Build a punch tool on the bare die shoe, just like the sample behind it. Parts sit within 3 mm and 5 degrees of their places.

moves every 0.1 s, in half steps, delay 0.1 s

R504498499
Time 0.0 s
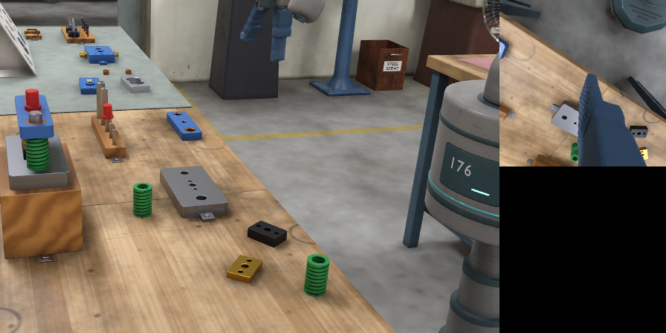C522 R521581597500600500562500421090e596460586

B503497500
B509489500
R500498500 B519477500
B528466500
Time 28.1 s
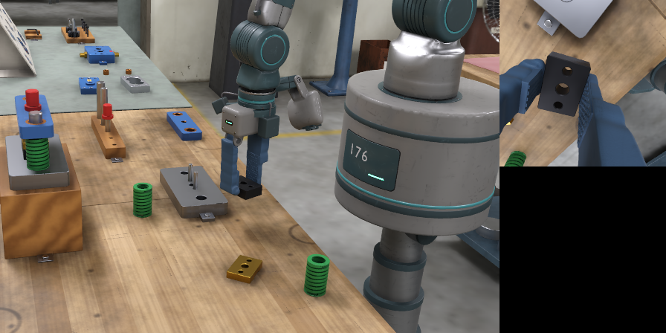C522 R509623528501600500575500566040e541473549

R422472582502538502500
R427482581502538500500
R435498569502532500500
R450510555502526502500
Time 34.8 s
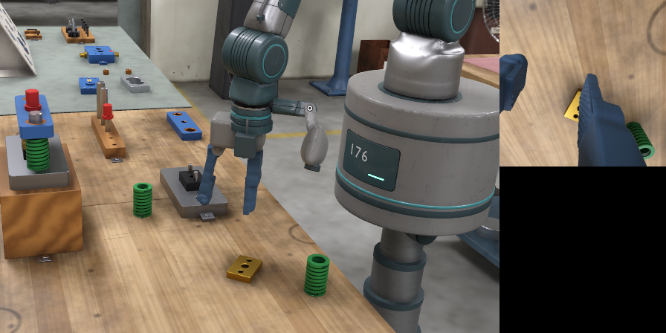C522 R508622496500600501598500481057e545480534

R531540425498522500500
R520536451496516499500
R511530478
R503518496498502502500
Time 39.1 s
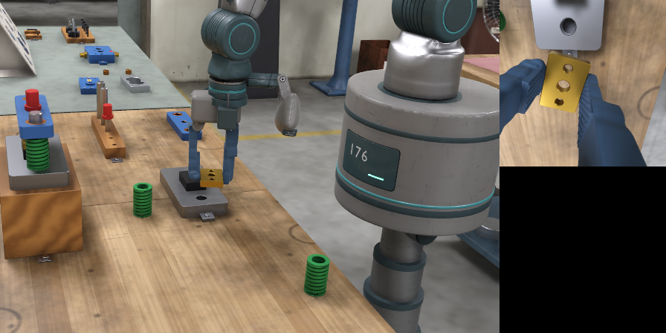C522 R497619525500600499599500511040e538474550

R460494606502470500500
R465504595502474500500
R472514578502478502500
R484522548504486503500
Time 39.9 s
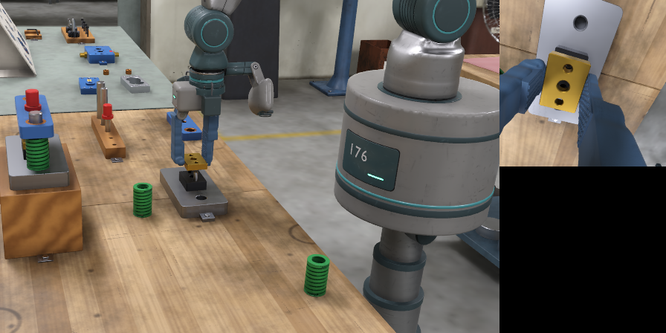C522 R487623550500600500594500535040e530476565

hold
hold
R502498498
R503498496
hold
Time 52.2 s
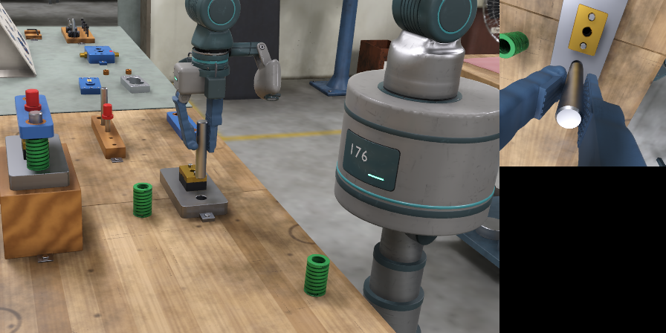C522 R490613536500600501594500535019e538471560

R502516498
hold
R502498500
hold
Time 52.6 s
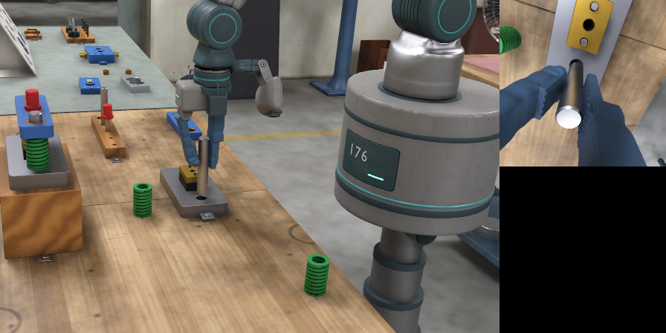C522 R490618535500600500594500535019e535474558

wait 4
R500496502
hold
hold
hold
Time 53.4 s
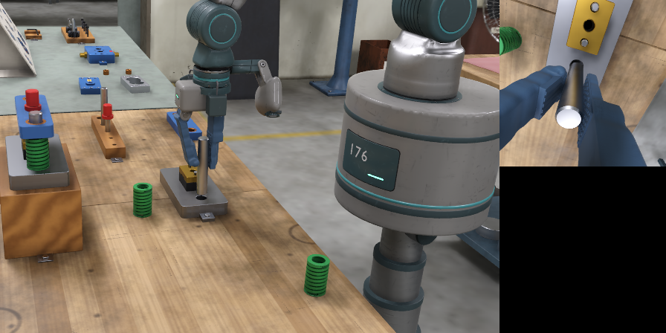C522 R490618535500600500594500535019e535474558

hold
R504500501
R502502500
R502504500
R502504500
R504506501
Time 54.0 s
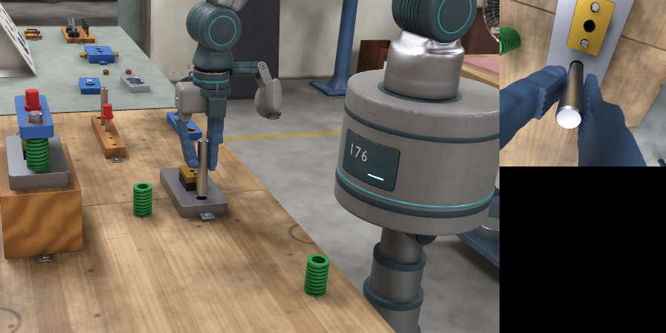C522 R490619535500600500594500535019e534474557

R504508501
R502508500
R502508500
R502508500
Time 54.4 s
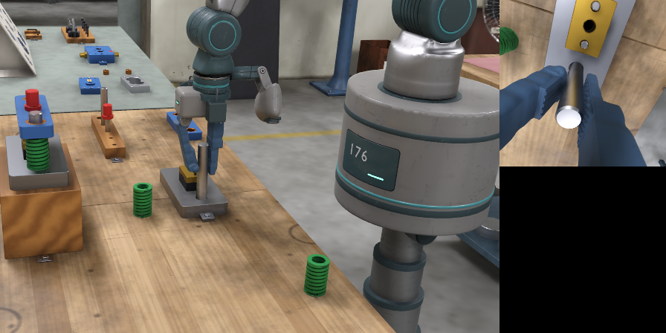C522 R490621535500600500594500535019e533476557

R502508500
R502506500
R502508500
R504508501
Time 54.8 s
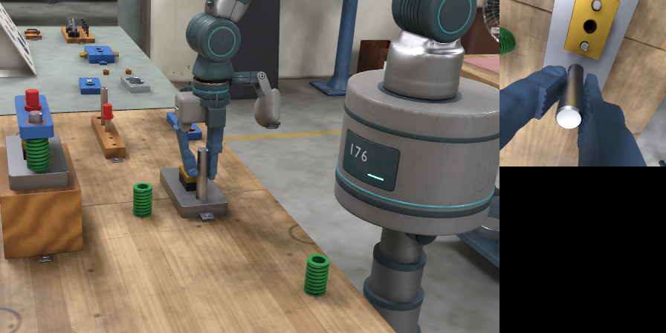C522 R490624535500600500594500535019e532477556

R504508501
hold
hold
R502500500500500500514
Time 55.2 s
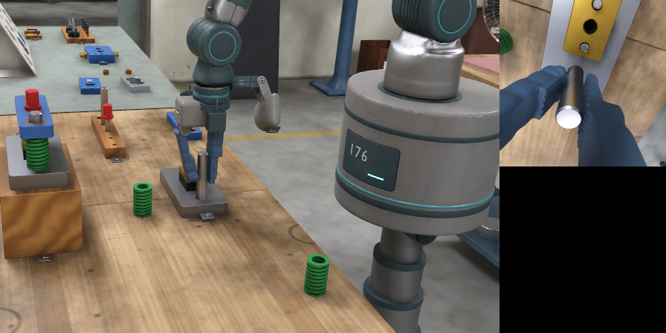C522 R490626535500600500594500535019e531478556

hold
hold
hold
hold
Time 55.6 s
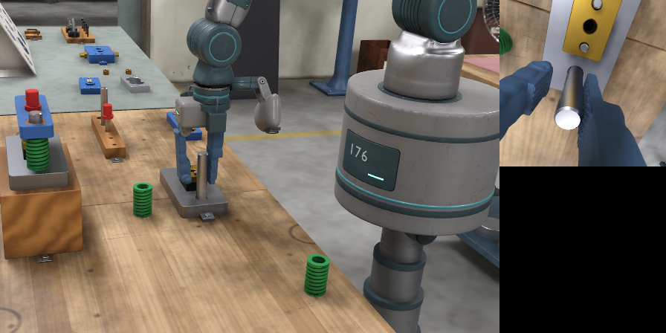C522 R490626535500600500594500535033e531478556

R504494501
R506488501
R506470501
R504450501
R502426500
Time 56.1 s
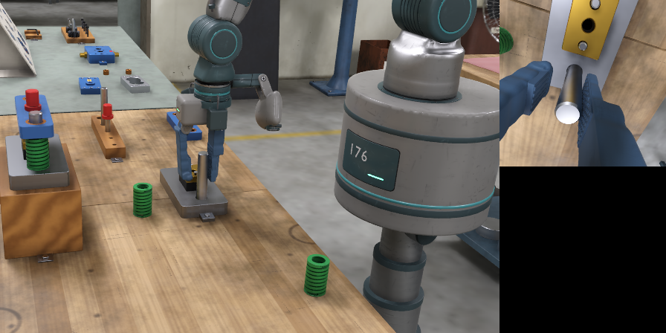C522 R491624535500600500594500535033e532477556

R502414502
R491420516
R479440535
R457458561
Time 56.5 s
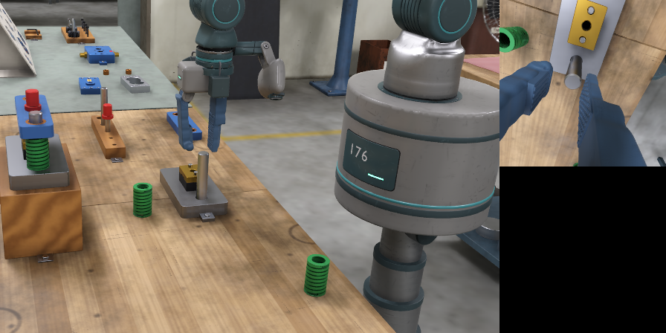C522 R490608536499600500594501535033e541468561

R445468583
R436476597
R435480599
R433484599
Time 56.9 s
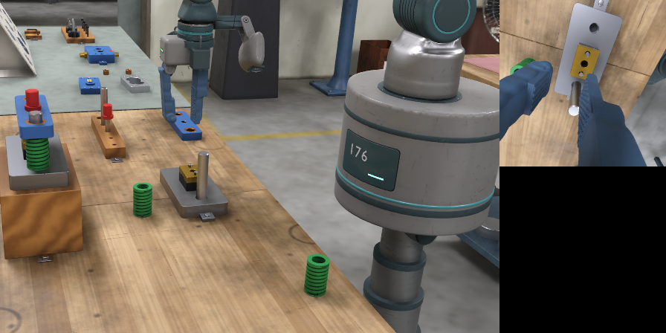C522 R480602551500600499594500535033e539466571

R433488599
R433492601
R433492601
R433494599
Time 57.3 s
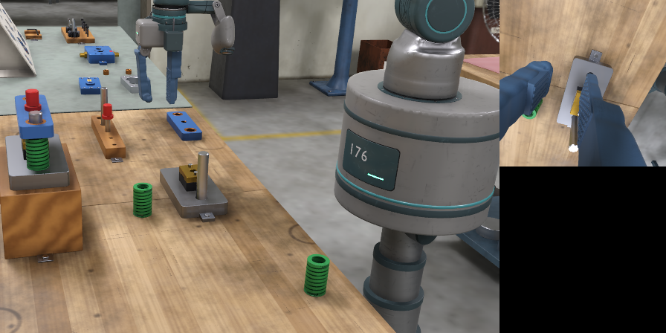C522 R466599571500600499594500535033e533469581

R433496599
R433498599
R435500599
R436502597
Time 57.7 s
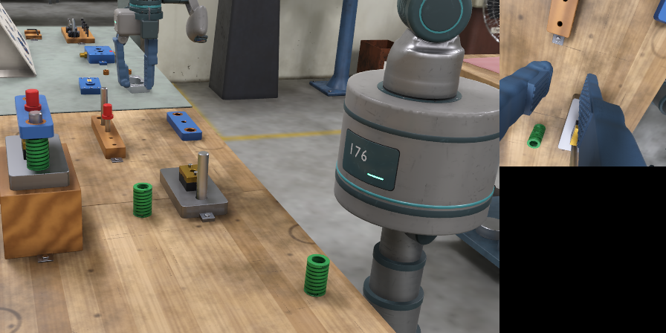C522 R452599592501600499594500535033e526475591

R436504597
R434508597
R436512595
R444518585
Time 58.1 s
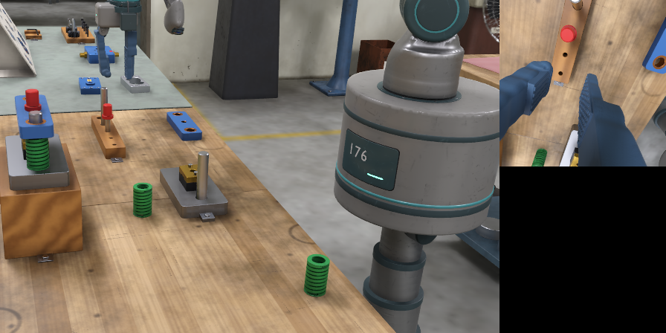C522 R439600612501600499594500535033e518485601

R453522570
R471524545
R485524524
hold
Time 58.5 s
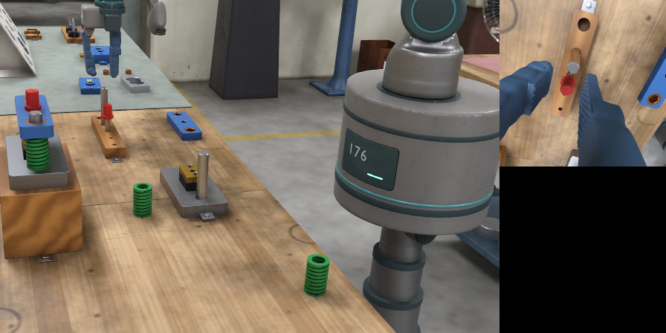C522 R428604627501600500594499535033e511497608

R502504500
R502496498
hold
hold
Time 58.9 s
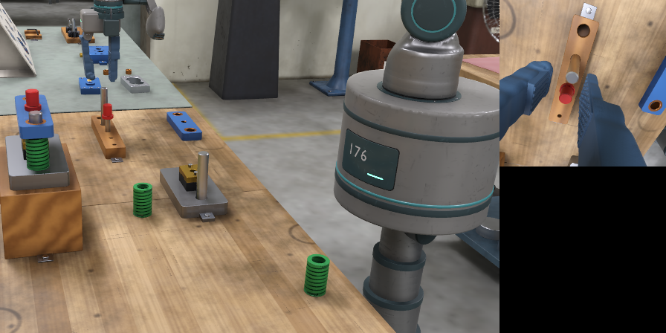C522 R428607628500600500594500535033e510499609

hold
hold
R504496499
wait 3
R502508498
R501524496
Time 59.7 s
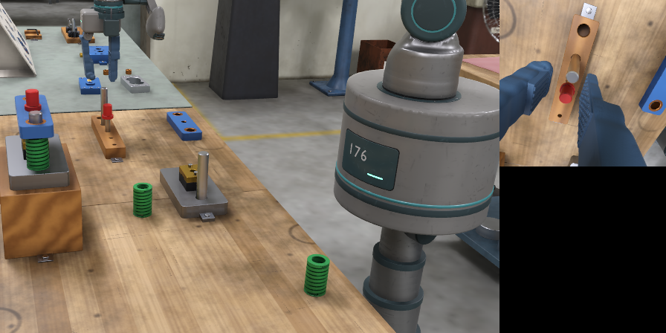C522 R428607627500600500594500535033e510499609

R501544496
R502554498
R504558501
R504550501
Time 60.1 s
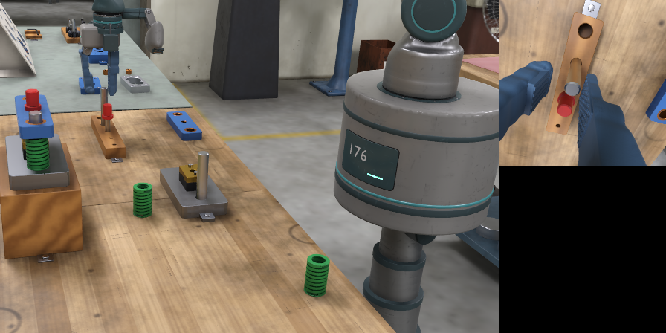C522 R427616627500600500594500535033e508503609

R504540501
R504526499
R500514498
R496504497
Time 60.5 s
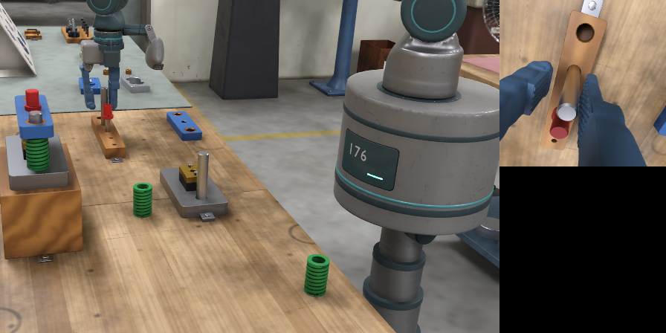C522 R428624627500600500594500535033e506508610

hold
hold
hold
R504496499500500500467
hold
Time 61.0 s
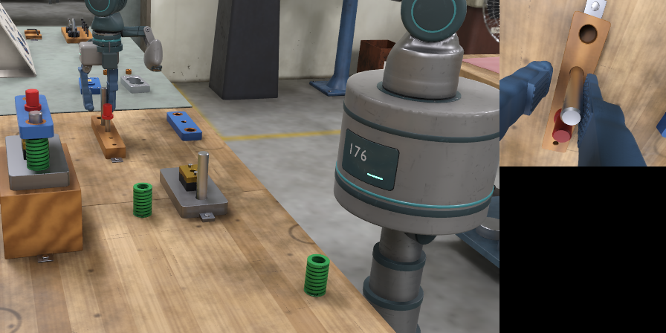C522 R427625627500600500594500535033e505509610

hold
hold
hold
hold
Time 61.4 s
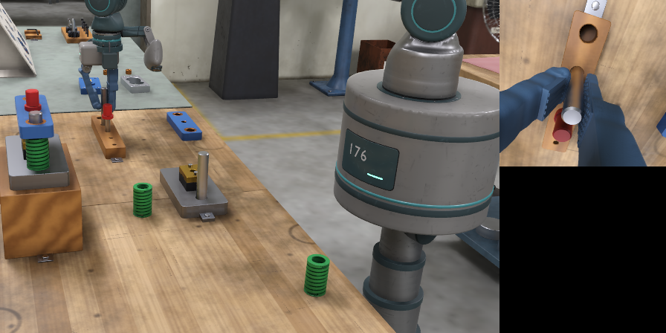C522 R427625627500600500594500535015e505509609

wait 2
R502478500
R504458501
R512440500
R525436497
R551442490
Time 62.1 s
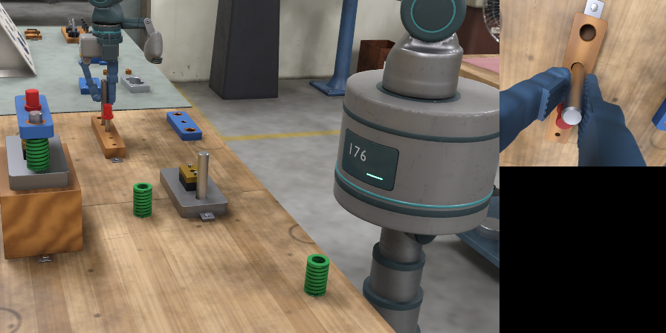C522 R427619627500600500594500535015e507505609

R575454480
R591466461
R589474442
R578480424
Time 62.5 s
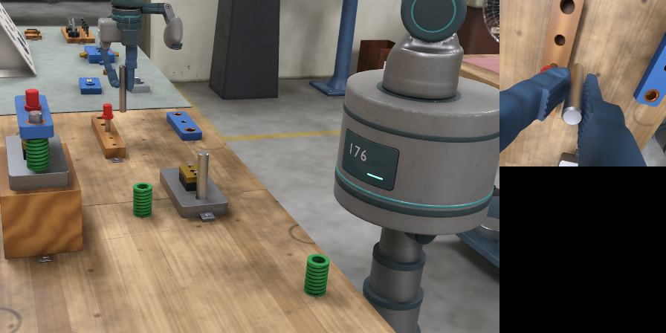C522 R440610623499600500594501535015e516489607

R569486412
R560492404
R553496398
R549498398
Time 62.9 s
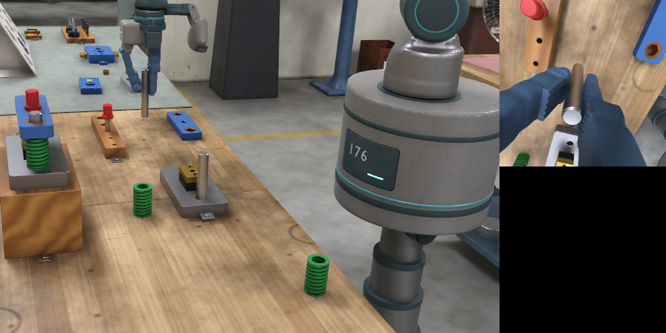C522 R454608606500600501594500535015e523478598

R551500398
R553504400
R556508401
R562512406
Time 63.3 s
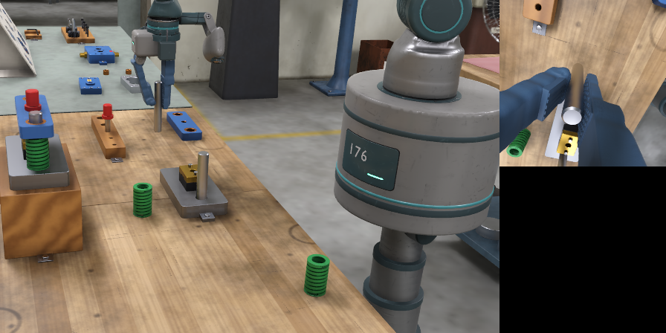C522 R464609585500600501594500535015e527474587

R562518413
R558524426
R548528442
R531528465
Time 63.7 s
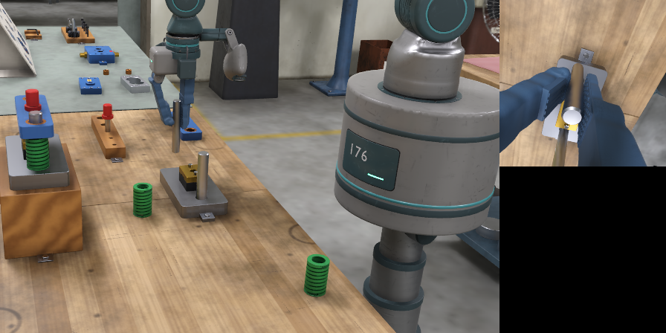C522 R476613568500600501594500535015e530472577

R518524483
R507512495
R504502499
hold
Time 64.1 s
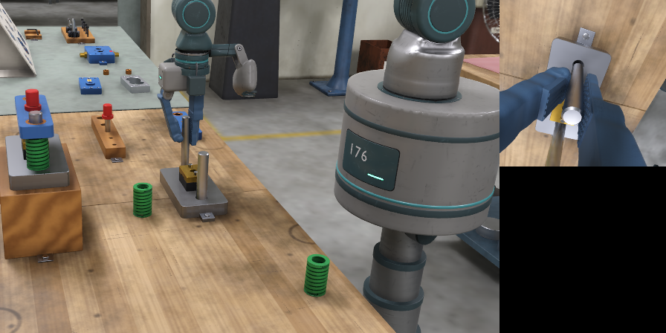C522 R480618563500600500594500535015e529474574

hold
R502498500
R502502500
R502504500
R502504498
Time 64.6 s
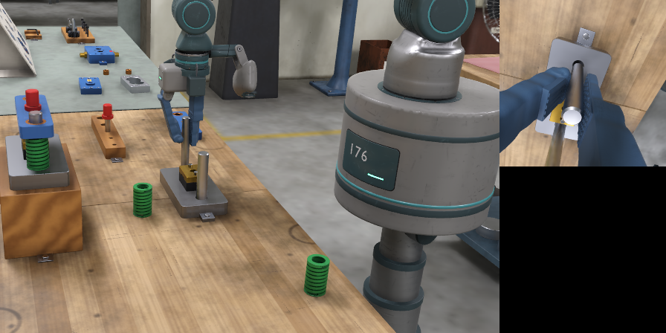C522 R480619563500600500594500535015e529474574

R502504498
R502506498
R502508500
R504508501
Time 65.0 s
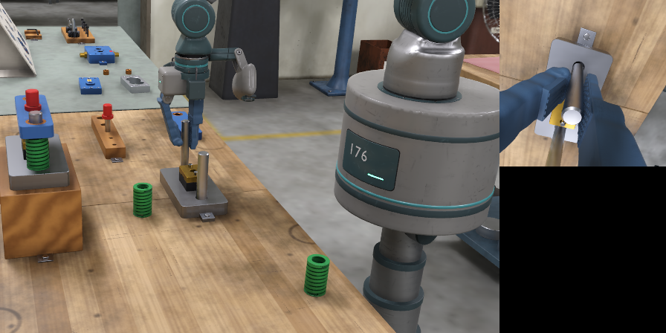C522 R479620563500600500594500535015e527475574

R504508499
R502510498
R502508498
R502508498
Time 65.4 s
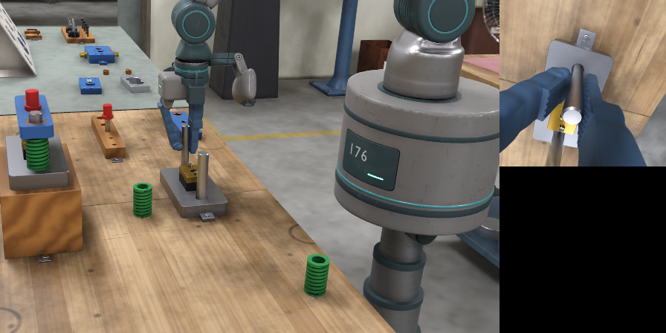C522 R479623563500600500594500535015e526477573

R502508498
R502508498
R502506498
hold
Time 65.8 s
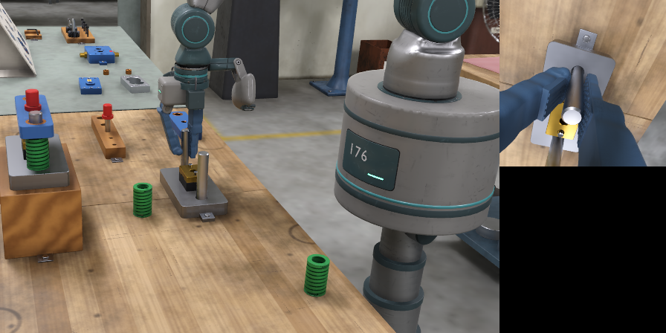C522 R479625563500600500594500535015e525478573

hold
R502496500
hold
hold
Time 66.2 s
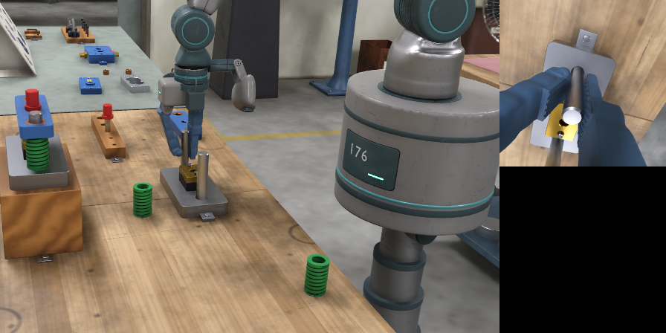C522 R479625563500600500594500535015e524479573

hold
R502498498500500500514
hold
hold
hold
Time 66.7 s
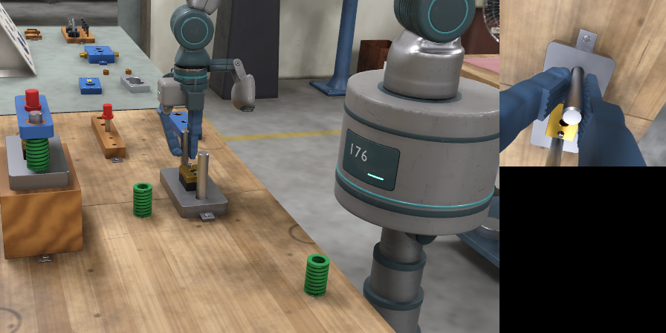C522 R479625563501600500594499535019e524479573

hold
hold
R504496501
R506494501
R508486502500500502522
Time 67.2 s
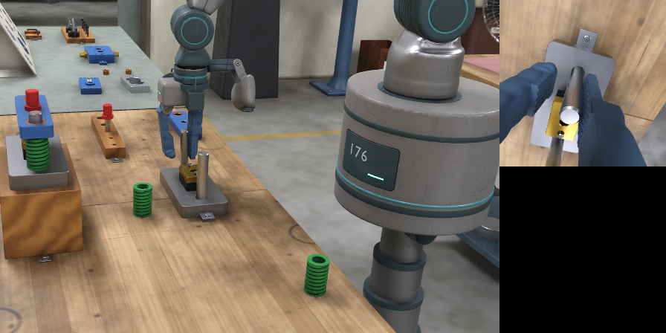C522 R479625563501600500594499535029e524479573

R506470501
R504448499
R502426498
R501416496
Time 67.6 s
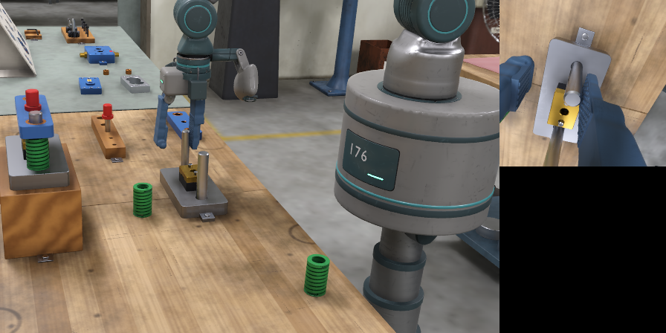C522 R480618563500600500594500535051e528475574

R498424489
R491446472
R482470447
R474492425
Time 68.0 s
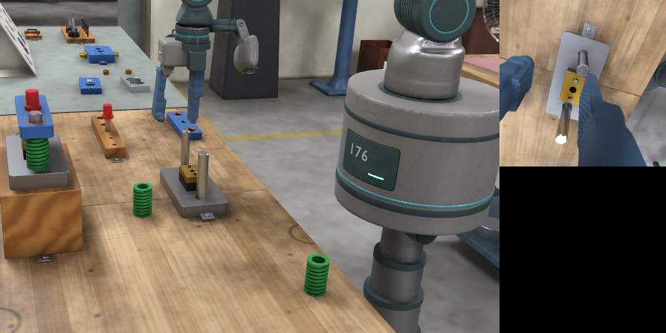C522 R479605559500600500594501535051e536467574

R469514408
R468530404
R470542406
R474548417
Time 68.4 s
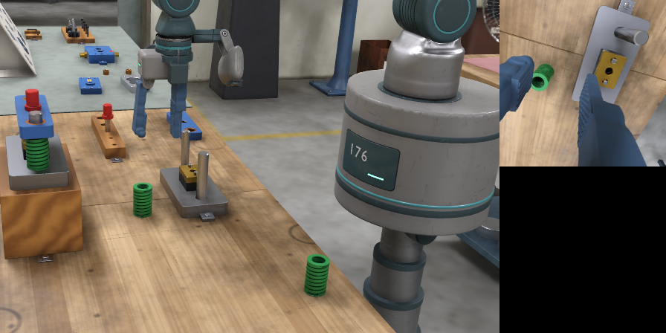C522 R472609541500600501594500535051e532473565

R480554435
R487550455
R494540476
R500526492
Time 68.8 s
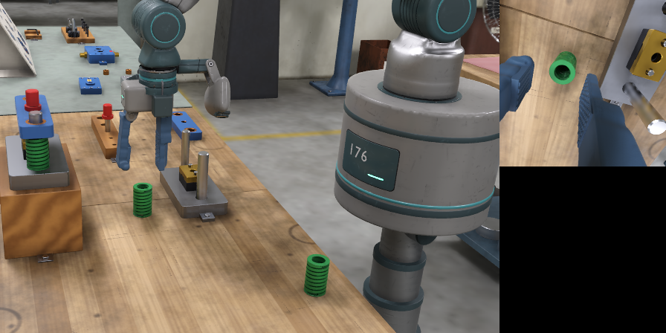C522 R467619529500600501594500535051e525484556

R502512500
hold
hold
hold
hold
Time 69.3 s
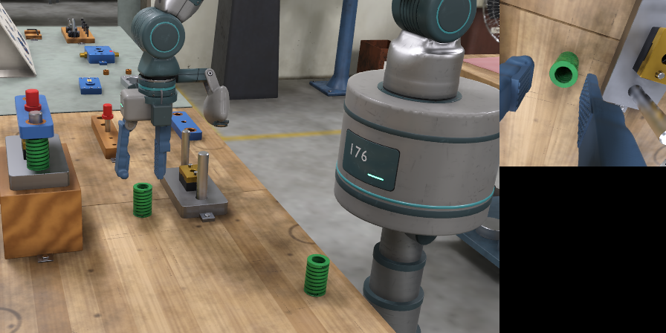C522 R467622529500600500594500535051e524486555

hold
R502498500
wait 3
R498510500
R496524497
R498540498
R502546500
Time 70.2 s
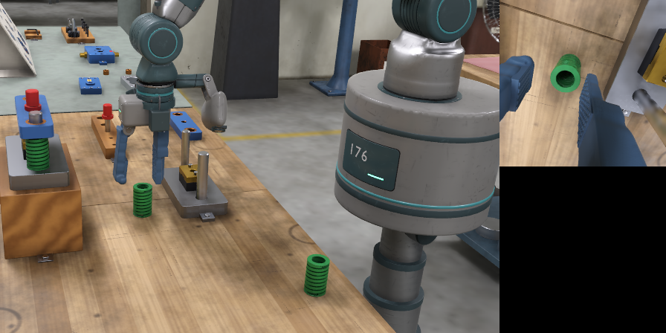C522 R466625528500600500594500535051e522488554

R504540501
R502528500
R500514498
R498506498
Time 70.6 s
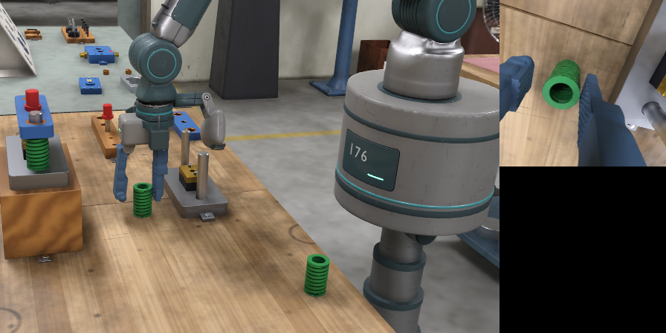C522 R466633528500600500594500535051e519493553

R498500500
hold
hold
R502498498500500500470
